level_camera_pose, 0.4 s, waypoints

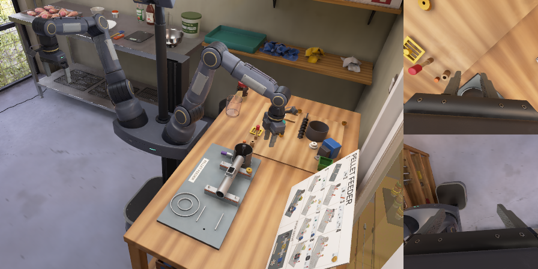R -614 661 1206, 0 100 0, -90 0 44, 110. L 337 814 996, -1 100 0, 26 0 -97, 40. Base. Camera 910, 3 62 78, 100 -5 0
R346665551500600500410500544110 L584703499499600500526500403040 B500500500

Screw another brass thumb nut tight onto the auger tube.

R347665551 L605712528499600500566500425040
